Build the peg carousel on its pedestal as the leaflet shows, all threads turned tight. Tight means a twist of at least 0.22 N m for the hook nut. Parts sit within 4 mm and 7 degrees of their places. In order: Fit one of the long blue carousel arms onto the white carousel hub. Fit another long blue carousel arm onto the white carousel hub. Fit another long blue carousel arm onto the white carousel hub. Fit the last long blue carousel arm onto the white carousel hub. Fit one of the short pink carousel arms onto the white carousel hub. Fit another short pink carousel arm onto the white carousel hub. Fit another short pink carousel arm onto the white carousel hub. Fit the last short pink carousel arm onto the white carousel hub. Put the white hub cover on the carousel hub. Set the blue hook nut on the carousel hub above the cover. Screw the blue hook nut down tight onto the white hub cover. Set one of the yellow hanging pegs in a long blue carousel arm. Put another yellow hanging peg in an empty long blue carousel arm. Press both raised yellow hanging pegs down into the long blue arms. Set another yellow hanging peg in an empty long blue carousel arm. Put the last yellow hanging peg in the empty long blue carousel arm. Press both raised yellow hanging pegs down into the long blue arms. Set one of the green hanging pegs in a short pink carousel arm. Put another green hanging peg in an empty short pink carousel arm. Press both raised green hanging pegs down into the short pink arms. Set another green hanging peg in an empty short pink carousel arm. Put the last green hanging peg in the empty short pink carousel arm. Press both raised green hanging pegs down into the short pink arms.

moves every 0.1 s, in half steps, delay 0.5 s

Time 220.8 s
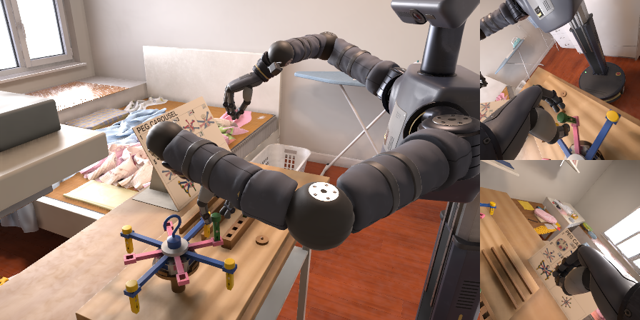C524 R499584523486599501401486502000t512543622i521550625m504551626r488551622l473553609e578543588 L490610425497600501424498435031t515476624i524430625m506430625r490459562l478460557e530570363

L519502554502436498500r500501501l500501501
L519508554502434500500r500501501
L517512556502434500500
L517512556504434500500
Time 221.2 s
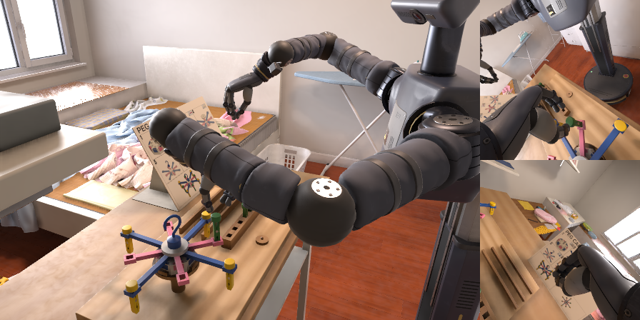C524 R499584523486599501401486502000t512543622i521550625m504551626r488551622l473553609e578543588 L491603430497600500438499421031t515476624i524430625m506430625r490459564l478460559e531569361

L519514554502434500500
L519514554502434500500e495488507
L519516556502434500500e484484520
L519520556502434498500
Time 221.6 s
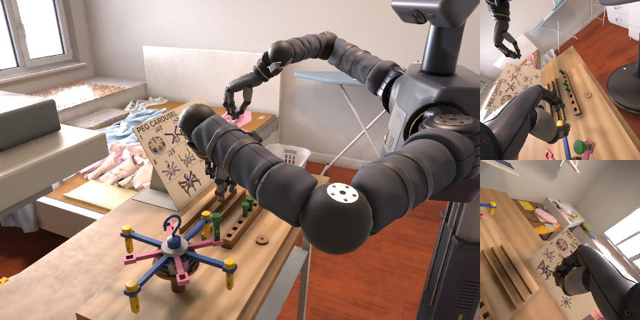C524 R499584523486599501401486502000t512543622i521550625m504551626r488551622l473553609e578543588 L495604442498600500483499401031t515476624i524430625m506430625r490460566l478461560e535568356

L517522554502432498500
L515522555500432500500
L517526556500432500500
L517528556502434500500
